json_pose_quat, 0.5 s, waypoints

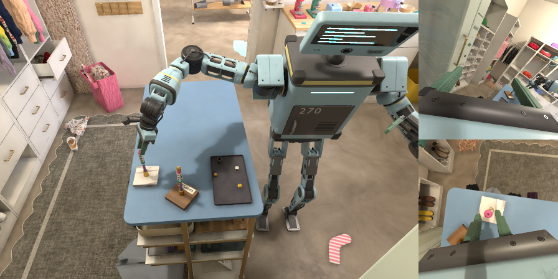R 250 -783 196, 16 -34 -93, -90 -44 0, 30. L 445 117 430, 60 -80 -7, -76 -59 27, 110. Base. Camera 1045 -482 1046, -71 -1 -71, -1 100 -1
{"right": {"position": [0.250, -0.783, 0.196], "rotation": [0.103, 0.832, -0.521, 0.162], "gripper": 0.030}, "left": {"position": [0.445, 0.117, 0.430], "rotation": [0.385, 0.694, -0.234, 0.562], "gripper": 0.110}, "base": [0.000, 0.000, 0.000]}

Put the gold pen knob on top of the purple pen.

{"right": {"position": [0.270, -0.698, 0.224], "rotation": [0.085, 0.823, -0.544, 0.141]}, "left": {"position": [0.445, 0.118, 0.430]}}
